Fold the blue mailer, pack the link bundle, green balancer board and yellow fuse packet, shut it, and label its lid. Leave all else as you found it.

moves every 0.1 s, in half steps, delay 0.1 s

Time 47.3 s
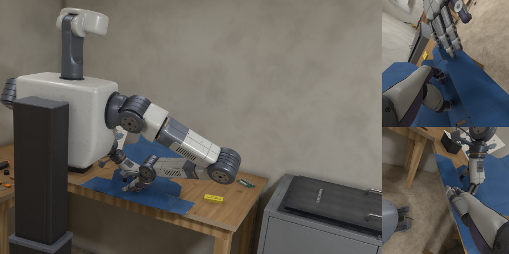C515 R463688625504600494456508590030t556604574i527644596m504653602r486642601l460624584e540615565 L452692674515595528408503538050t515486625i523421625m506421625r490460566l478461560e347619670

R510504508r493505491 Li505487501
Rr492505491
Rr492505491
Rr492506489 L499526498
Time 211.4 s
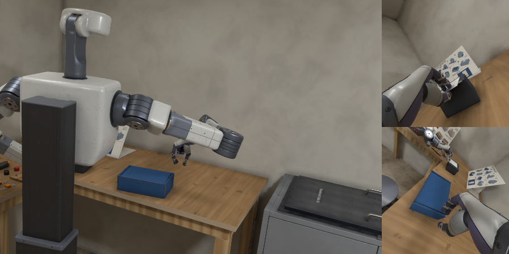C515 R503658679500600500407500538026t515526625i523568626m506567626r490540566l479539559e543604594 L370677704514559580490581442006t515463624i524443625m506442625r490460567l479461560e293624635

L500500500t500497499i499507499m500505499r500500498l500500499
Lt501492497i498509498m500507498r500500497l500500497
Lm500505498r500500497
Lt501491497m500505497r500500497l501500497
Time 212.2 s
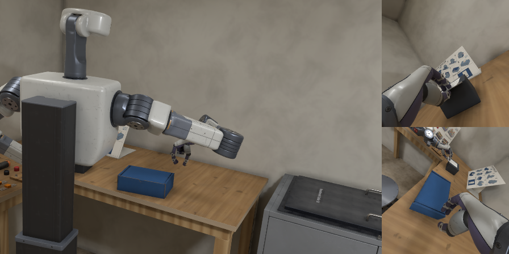C515 R503658679500600500407500538026t515526625i523568626m506567626r490540566l479539559e543604594 L371676704514558580491581442001t515461623i523445626m506444625r490460560l479460554e293624635

Ll500500498
L499494498500500500500t502494498r500499498l500499498
L498476497504500500500
L498456492509500499500
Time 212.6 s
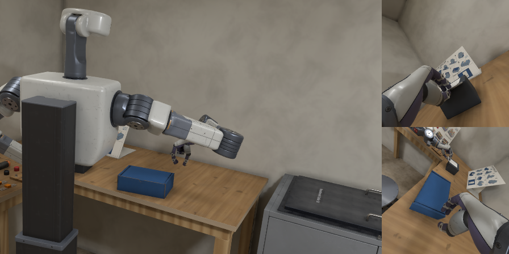C515 R503658679500600500407500538026t515526625i523568626m506567626r490540566l479539559e543604594 L371676704514558580491581443000t515460623i523446626m506446624r491459558l479460552e293624635

L497444488511500498500t501493498i499506498m500502499r499499499l500499499
L498438485515500498500i500504499
L498434485519500496500r499499499
L504434484521500497500m500503500r500499499e493488500
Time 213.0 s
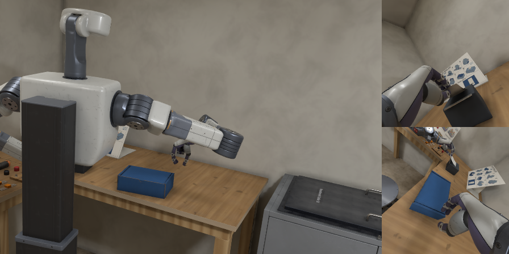C515 R503658679500600500407500538026t515526625i523568626m506567626r490540566l479539559e543604594 L370663702515549586492587452000t516459623i524448625m506447624r490458557l478458551e290621633

L517436481521500497500i499505498m500503499r500498499e500496504
L542450477520500498500t500493498m500504499e518518510
L572468472515502498500e541544515
L597486468510502497500e563562524
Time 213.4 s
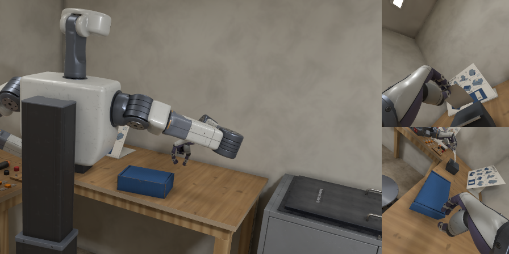C515 R503658679500600500407500538026t515526625i523568626m506567626r490540566l479539559e543604594 L375653698515539591493592462000t516460623i524449625m506447624r490457556l478458551e290621634

R500500500 L614498468506502499500e580570525
L621502469506502499500e592572523
L622504468504504500500e598568517
L621504466503504498500e603564514
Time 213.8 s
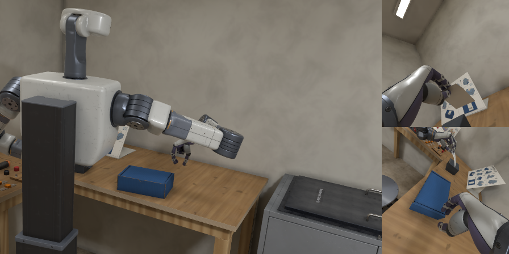C515 R503658679500600500407500538026t515526625i523568626m506567626r490540566l479539559e543604594 L401652691517534593494594467000t516460623i524449625m506447625r490457556l478458551e310638639

L623504465504502500500e607558509
L621502466504502500500e611550504
L622502468504504500500e614542501
L622504468503504498500t500492497i499504499m500504498e614536496
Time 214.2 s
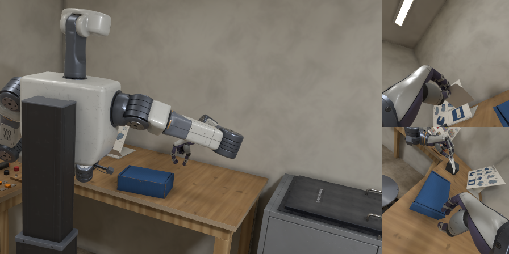C515 R503658679500600500407500538026t515526625i523568626m506567626r490540566l479539559e543604594 L425652685519531593494595470000t516460623i524449625m506447625r490457556l478458551e332648640

L621504469503504498500e615528491
L620502467504502500500e615522486
L620502467504502500500e617514482
L621504466503504501500e617508478
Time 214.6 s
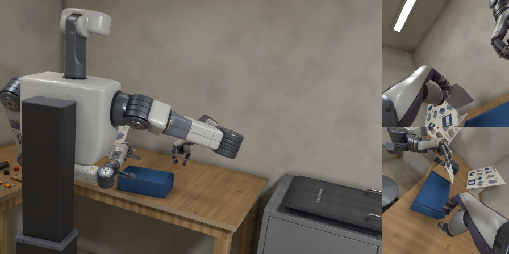C515 R503658679500600500407500538026t515526625i523568626m506567626r490540566l479539559e543604594 L450653678520528594494596473000t516460623i524449625m507448624r490457556l478458551e356653638

L620504467502504499500e615500474
L596502474502504499500
L552500486502502499500
hold
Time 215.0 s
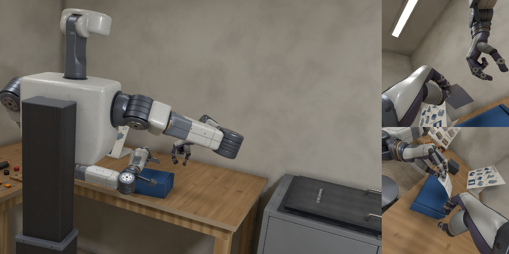C515 R503658679500600500407500538026t515526625i523568626m506567626r490540566l479539559e543604594 L468653673522526594494597475000t516460623i524449625m507448624r490457556l478458551e374653633

hold
hold
hold
hold
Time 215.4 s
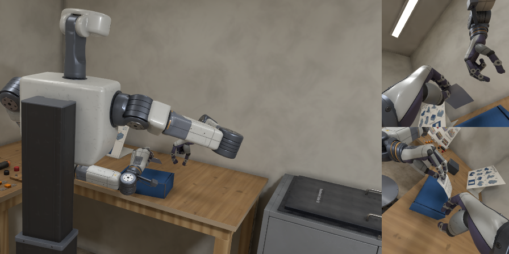C515 R503658679500600500407500538026t515526625i523568626m506567626r490540566l479539559e543604594 L468653673522526594494597475000t516460623i524449625m507448624r490457556l478458551e374653633

R461508513500502500500 L499526498
R418516527e482518541 L496550498498500501500
R391520536500502500500 L495560496494500501500
R396518536 L496552498492500502500
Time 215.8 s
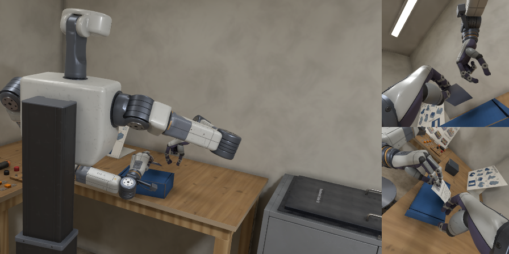C515 R490660683500600500408500539026t515526625i523568626m506567626r490540566l479539559e540607600 L468661673522527594494596473000t516460623i524449625m507448624r490457556l478458551e374654631

R409522530 L499542494488500503500
R425526523501502502500 L500534493488500503500
R448532514 L499524494486500504500
R466536509 L498518497486500504500
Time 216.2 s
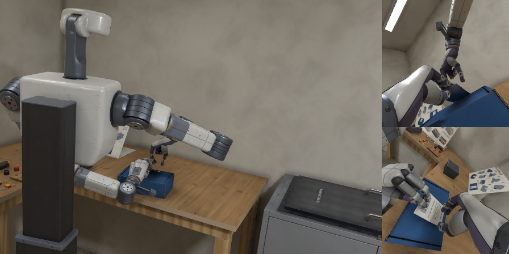C515 R475666688500600500408500540026t515526625i523568626m506567626r490540566l479539559e534613609 L468668671522535591492594466000t516460623i524449625m507448624r490457556l478458551e374655628

R478536506 L498514497486500504500
R484536505 L501512497488500503500
R489536502 L501510497490500503500
R497534499 L500506500492500502500t499493498i499503499m499503499
